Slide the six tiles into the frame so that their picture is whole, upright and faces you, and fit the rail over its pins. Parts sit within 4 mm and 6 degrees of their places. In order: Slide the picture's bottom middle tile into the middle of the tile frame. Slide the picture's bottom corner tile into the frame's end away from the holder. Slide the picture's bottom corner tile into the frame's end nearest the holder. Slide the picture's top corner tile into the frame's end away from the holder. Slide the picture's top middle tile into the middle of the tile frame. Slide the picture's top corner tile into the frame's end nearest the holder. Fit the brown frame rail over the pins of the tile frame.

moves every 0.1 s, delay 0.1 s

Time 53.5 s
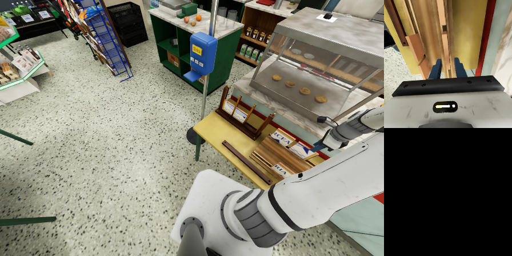C558 R653657315500600500573500569031e598533277

R499518500
R499515500
R500509500
hold
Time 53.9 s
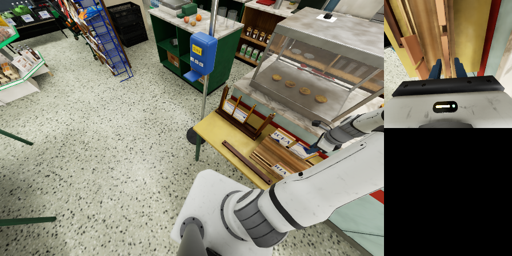C558 R653663315500600500573500569031e601536279

hold
hold
R500499500500500500468
hold
hold
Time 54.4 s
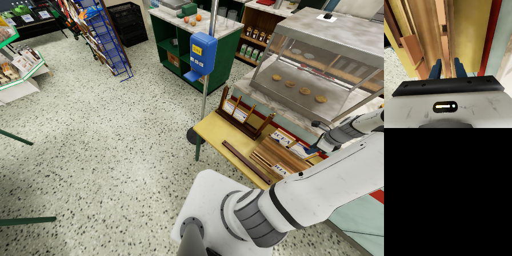C558 R653663315500600500573500569023e601536279

hold
hold
hold
R501499501
R500492501
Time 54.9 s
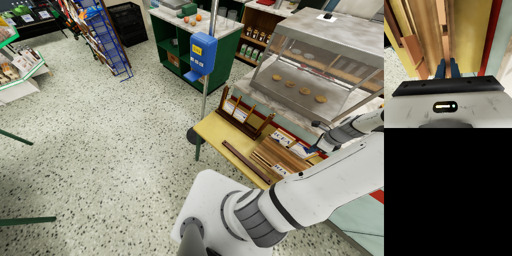C558 R653663315500600500572500569011e601536279

R500484500
R500478500
R500480500
R500487500
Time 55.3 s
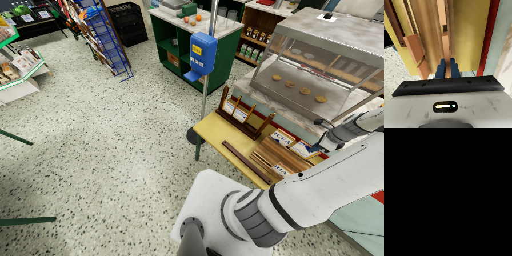C558 R653657315501600500572500569011e598533277

R500494500
hold
hold
hold
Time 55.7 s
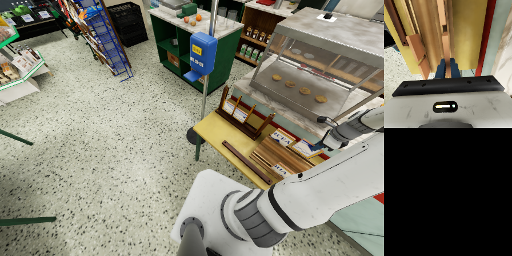C558 R653655315500600500573500569011e597532277

hold
hold
R500500499
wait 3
R499487500
R499473500
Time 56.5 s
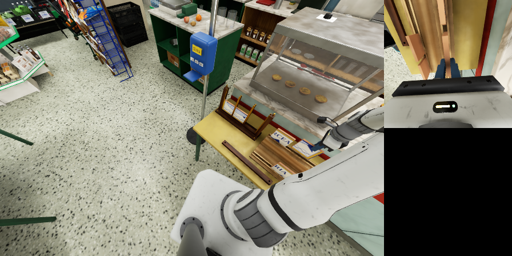C558 R653655315500600500573500569011e597532277

R497457502
R494449505
R490445512
R484447518
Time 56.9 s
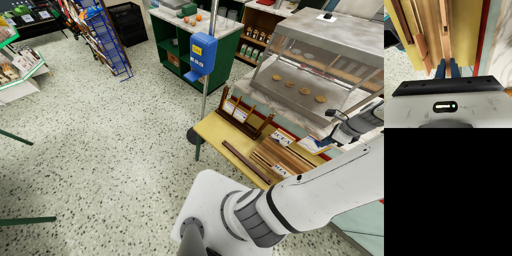C558 R652638316500600500572500569011e588525272

R477453526
R471461532
R466471537
R463480541
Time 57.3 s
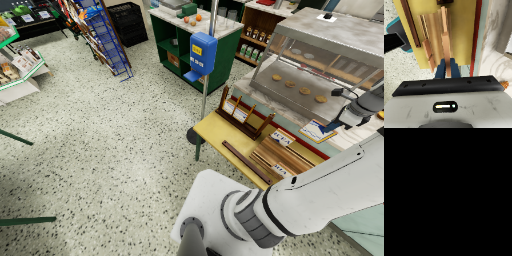C558 R642621327501600500572500569011e578522271

R461488543501499501500
R461493545
R461496545
R460497545
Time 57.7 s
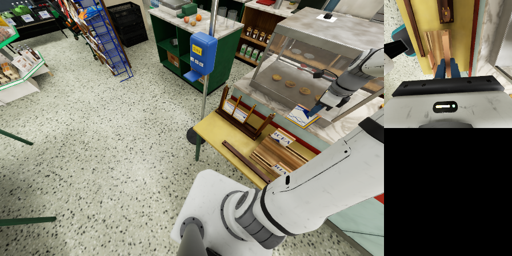C558 R626616344500600500572500570011e573522277

R460498544
R461499544
R464504541501499500500
R468512536
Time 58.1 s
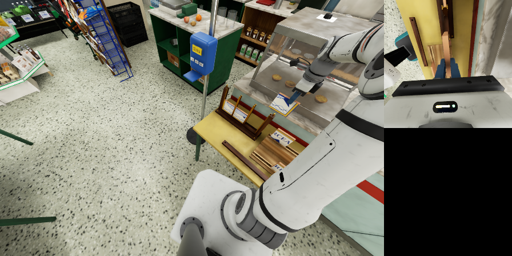C558 R612616359500600500572500570011e570524283

R480517523
R491518510
R499513501
R500507499
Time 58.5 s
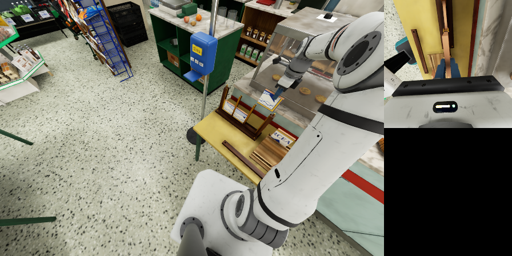C558 R603623369500600500571500570011e569527290

hold
R500501500
hold
hold
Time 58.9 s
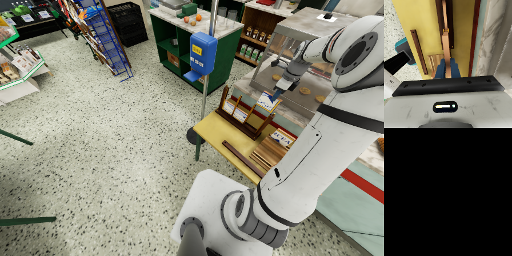C558 R603624369500600500571500570011e569527291

hold
R500501500
R501504500
R501507500
R500507500
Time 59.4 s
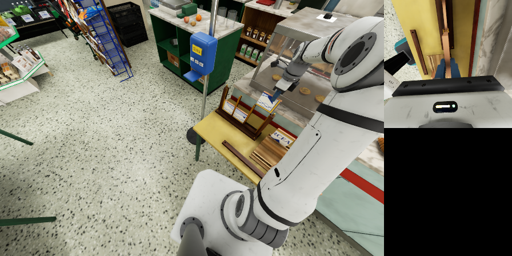C558 R604625369500600500571500570011e570528291

R499507499
R499507500
R500504500
hold
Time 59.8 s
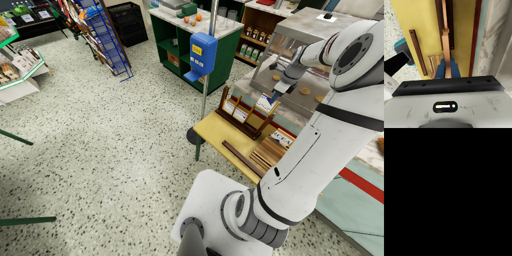C558 R603629369500600500571500570011e570528293

hold
hold
hold
R500509500
R500521500
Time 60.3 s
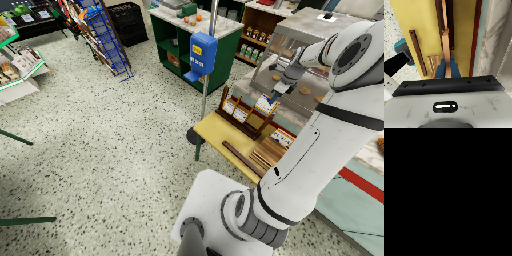C558 R603629369500600500571500570011e570529293

R500535500
R500543501
R501548501
R501549501
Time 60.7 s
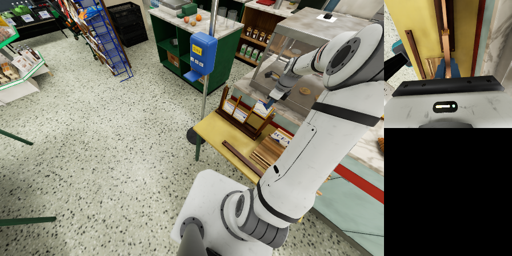C558 R603643369500600500571500570011e573533299

R501549501
R500548500
R500546501
R500541501
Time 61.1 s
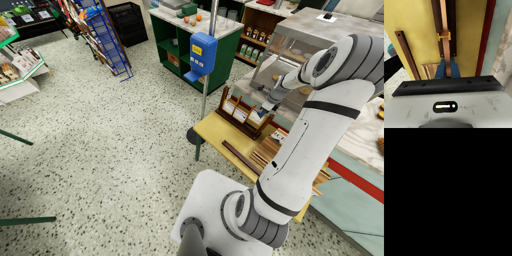C558 R603663369500600500571500570011e577541308

R501532501
R500523501
R501516500
R501513500
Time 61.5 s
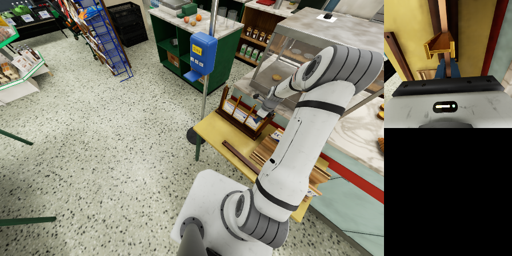C558 R603675369500600500571500570011e579547313

R501507501
hold
hold
R500503501500500500520
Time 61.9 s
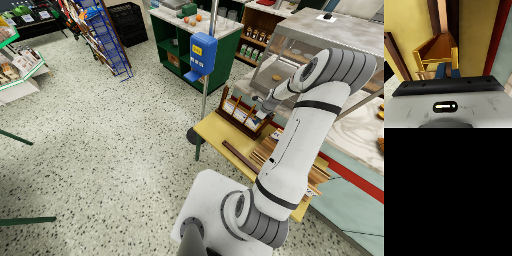C558 R604677369500600500571500570011e580548314

hold
hold
hold
R500499499
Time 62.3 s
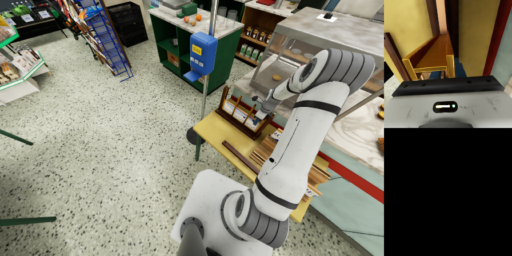C558 R603678369500600500571500570031e580548314

hold
R500493500
R500481499
R500465499
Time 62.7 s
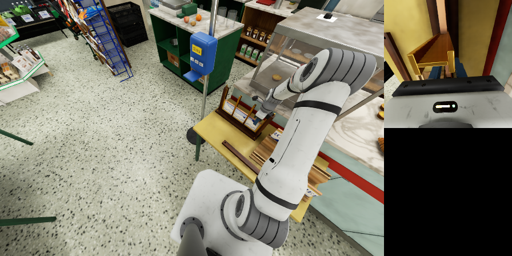C558 R603675369500600500571500570031e579547312

R500451499
R500442499
R500439499
R502440495
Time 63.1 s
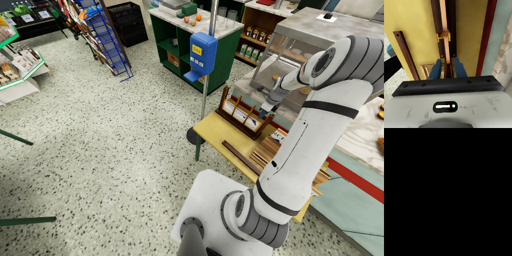C558 R604654369500600500571500570031e575536303

R505443489
R511457475
R518480460
R523501449
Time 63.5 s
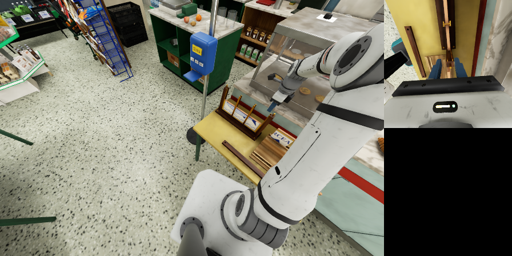C558 R608637360500600500571500570031e573528290

R525512446
R525515446
R525516446
R525516445
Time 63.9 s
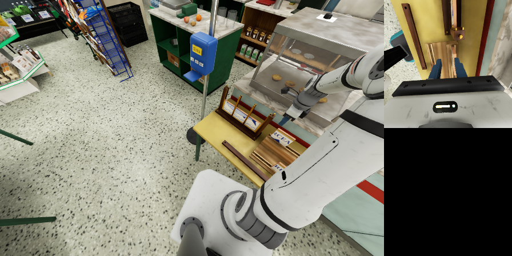C558 R617642342500600500571500570031e575525283

R524516445499501500500
R524516446
R525517446
R525517446
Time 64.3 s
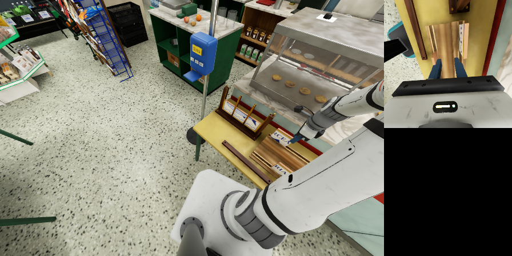C558 R628649318499600500572500570031e581523273

R525516445
R525516446
R525516446
R525516446
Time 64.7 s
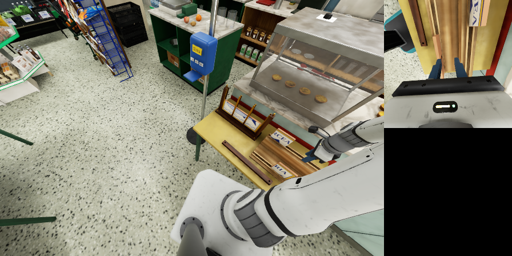C558 R638655296499600501572500569031e588524267

R525516445499501499500
R524519448
R521525453
R516527465
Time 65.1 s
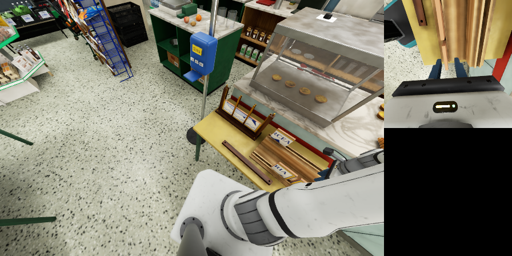C558 R647663276500600501573500569031e598527260

R509526481
R504519495
R501512500
hold
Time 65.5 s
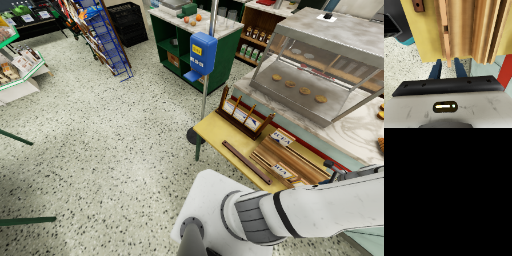C558 R649671271500600500573500569031e604531258

R500502500
hold
hold
hold
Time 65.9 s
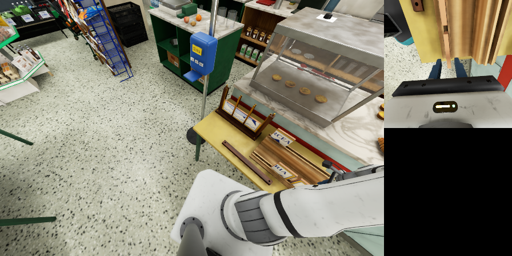C558 R650672271500600500573500569031e605532259

hold
R501506500
R501513500
R501519500
R500519501
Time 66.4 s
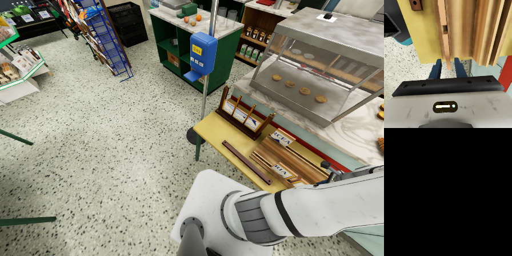C558 R650676271500600500573500569031e608535260

R500518501
R500515500
R500509500
hold
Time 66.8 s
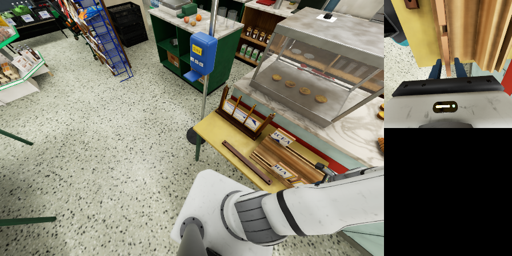C558 R650682271500600500573500569031e613538261

hold
hold
hold
R500500500500500500468
hold
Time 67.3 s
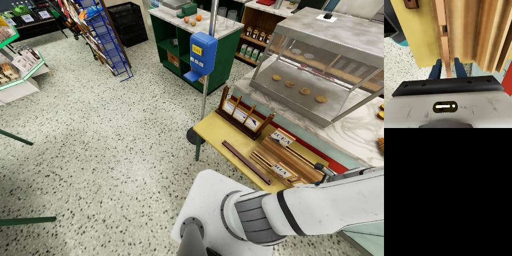C558 R650682272500600500573500569029e613538261

hold
hold
hold
hold
